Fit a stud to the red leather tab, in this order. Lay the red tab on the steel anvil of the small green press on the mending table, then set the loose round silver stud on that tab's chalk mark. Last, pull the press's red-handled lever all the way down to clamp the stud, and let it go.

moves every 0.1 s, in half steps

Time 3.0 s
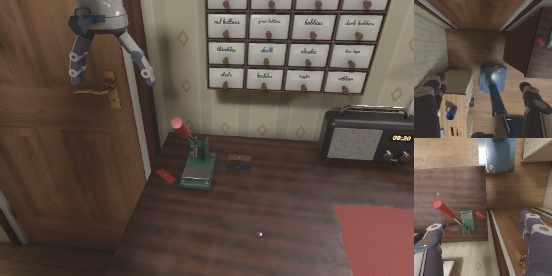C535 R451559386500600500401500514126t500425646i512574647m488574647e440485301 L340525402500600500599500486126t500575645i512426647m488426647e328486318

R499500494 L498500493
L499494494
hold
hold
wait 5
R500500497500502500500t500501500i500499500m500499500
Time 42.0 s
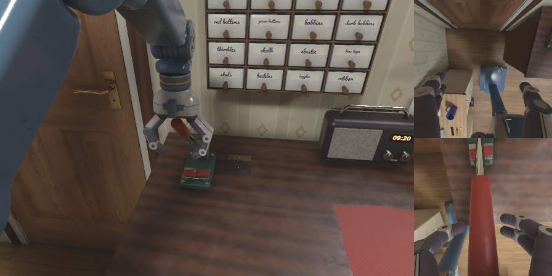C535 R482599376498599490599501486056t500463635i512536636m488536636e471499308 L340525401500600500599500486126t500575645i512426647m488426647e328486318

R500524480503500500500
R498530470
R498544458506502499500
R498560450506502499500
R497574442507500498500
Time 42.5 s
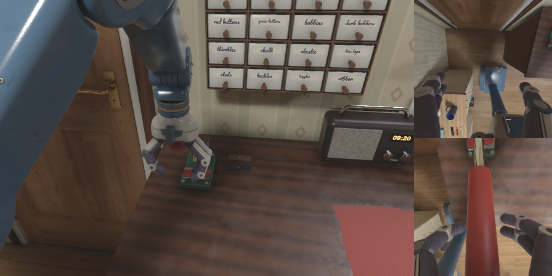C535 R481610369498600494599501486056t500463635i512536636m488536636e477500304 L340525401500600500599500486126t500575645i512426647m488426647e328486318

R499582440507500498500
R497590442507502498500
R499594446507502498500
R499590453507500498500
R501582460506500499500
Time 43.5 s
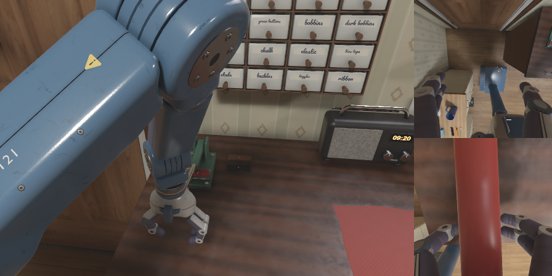C535 R479642356500600502599501486056t500463635i512536636m488536636e491516306 L340525401500600500599500486126t500575645i512426647m488426647e328486318

R504524482503500500500
R502518484
hold
R504518482
hold
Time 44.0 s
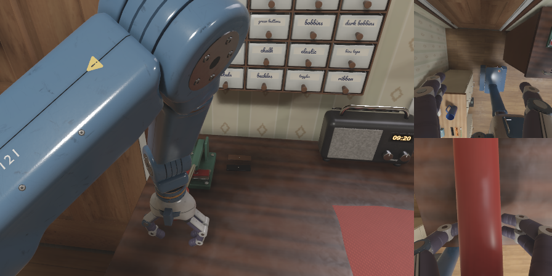C535 R479643356500600504599501486056t500463635i512536636m488536636e492517307 L339524401500600500599500486126t500575645i512426647m488426647e328486318

hold
hold
R504520482
R504524482
hold
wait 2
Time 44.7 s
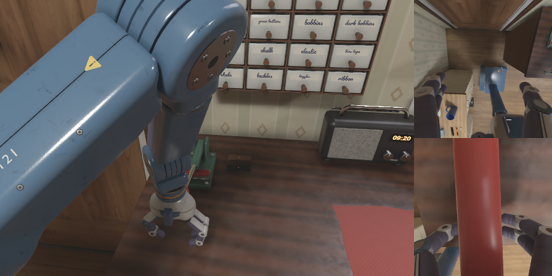C535 R479643356500600503599500486056t500463635i512536636m488536636e492517307 L339524401500600500599500486126t500575645i512426647m488426647e328486318

R504508485
R504490488499502502500
R505462497497502500500
R506434502496500502500t500498503i500505507m500505507
R507418511493500502500t500487510i500516510m500516510
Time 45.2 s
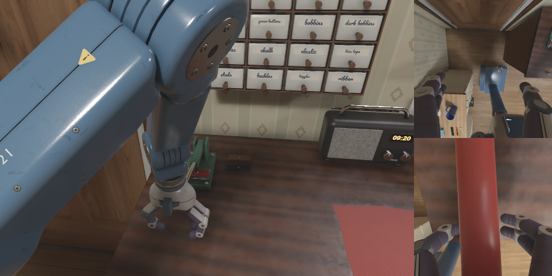C535 R479636358500600502599500486058t500462635i512537637m488537637e490512304 L340524401500600500599500486126t500575645i512426647m488426647e328486318

R506412518490500503500t500479510i500521509m500521509
R509408527490500503500m500516505
R507410536492500504500t500489502
R506416541493500502500
R508422542493500502500
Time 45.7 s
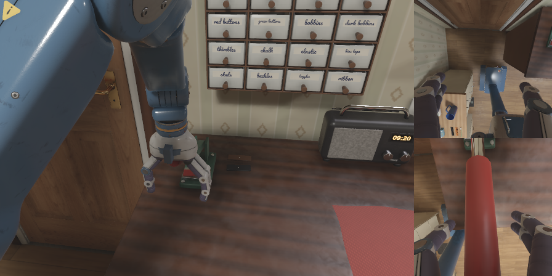C535 R480613367499600495599500486100t500441645i512558646m488558647e480501303 L340524401500600500599500486126t500575645i512426647m488426647e328486318

R508430545493500502500
R507436543493500502500
R505432532
R504426518496500502500
R504416508
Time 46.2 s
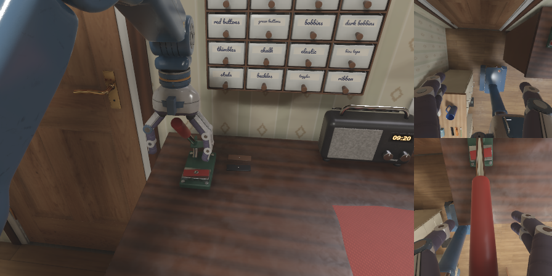C535 R482597377498600490599500486100t500441645i512558646m488558647e471497306 L340525402500600500599500486126t500575645i512426647m488426647e328486318

R502404504
R500402503
R500408503
R502424504
R503438502
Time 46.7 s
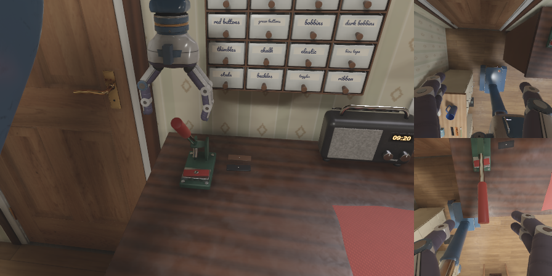C535 R482574379498599490599501486100t500441645i512558646m488558647e466493303 L340524401500600500599500486126t500575645i512426647m488426647e328486318

R503460500
R502476497
R502488494
hold
hold
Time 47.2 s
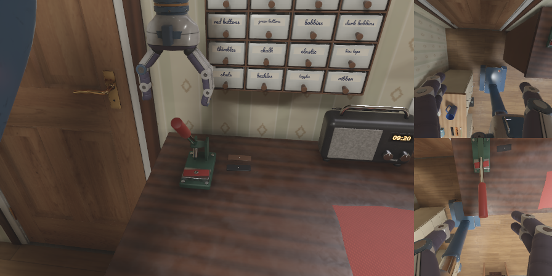C535 R482566380498599490599501486100t500441645i512558646m488558647e465492303 L340525401500600500599500486126t500575645i512426647m488426647e328486318

hold
R499500494
hold
hold
hold
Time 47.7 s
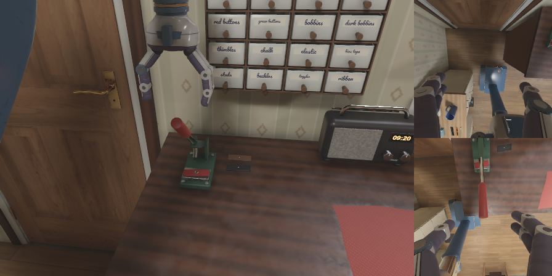C535 R482566380498599490599501486100t500441645i512558646m488558647e465492303 L340525402500600500599500486126t500575645i512426647m488426647e328486318

hold
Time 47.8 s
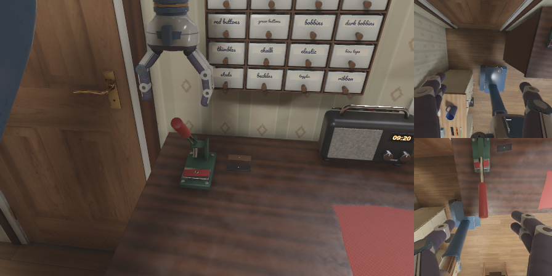C535 R482566380498599490599501486100t500441645i512558646m488558647e465492303 L340525402500600500599500486126t500575645i512426647m488426647e328486318

hold
hold
hold
hold
hold
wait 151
done
